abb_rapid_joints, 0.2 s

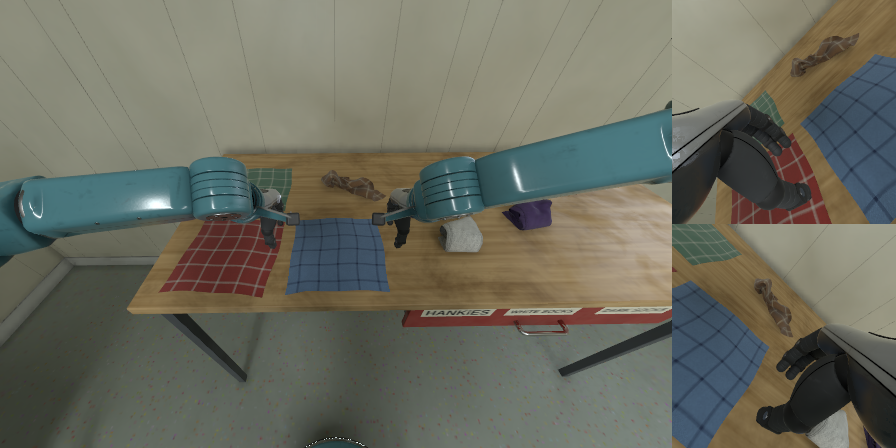R joints 122 34 -122 118 -125 63 -83, 523 -131 943, 3 0 -100, 100 0 3, 48, tips 15 16 124, 21 78 125, 4 79 125. L joints 95 39 -90 118 47 -82 82, 523 129 943, 3 0 -100, -100 0 -3, 48, tips 15 -15 124, 21 -78 125, 4 -78 125. Torso joints 263. Base. Head 0 45. Camera 167 0 1321, 71 0 -71, 0 -100 0
T_ROB_R: MoveAbsJ [122.0,33.7,-122.1,118.2,-124.9,62.9,-82.5], vmax, fine, tool0;
T_ROB_R: g_MoveTo 48.0;
T_ROB_R: Set_thumb [15.4,15.5,124.4];
T_ROB_R: Set_index [21.3,78.3,125.4];
T_ROB_R: Set_middle [4.3,78.8,125.3];
T_ROB_L: MoveAbsJ [94.6,39.5,-89.9,117.8,47.2,-82.3,81.5], vmax, fine, tool0;
T_ROB_L: g_MoveTo 48.3;
T_ROB_L: Set_thumb [14.8,-15.1,124.4];
T_ROB_L: Set_index [21.0,-78.4,125.2];
T_ROB_L: Set_middle [4.0,-78.5,125.3];
Set_torso [263.4];
Set_base [0.0,0.0,0.0];
Set_head [0.0,44.9];

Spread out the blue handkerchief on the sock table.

T_ROB_R: MoveAbsJ [119.4,31.5,-122.2,113.8,-125.8,61.3,-83.2], vmax, fine, tool0;
T_ROB_R: g_MoveTo 47.7;
T_ROB_R: Set_thumb [15.3,15.8,124.4];
T_ROB_R: Set_index [21.3,78.9,125.4];
T_ROB_R: Set_middle [4.3,78.6,125.3];
T_ROB_L: MoveAbsJ [93.2,36.8,-90.4,113.4,45.7,-80.4,80.8], vmax, fine, tool0;
T_ROB_L: g_MoveTo 48.1;
T_ROB_L: Set_thumb [14.8,-15.3,124.4];
T_ROB_L: Set_index [21.0,-79.0,125.2];
T_ROB_L: Set_middle [4.0,-78.9,125.3];
Set_base [0.0,-0.1,0.0];
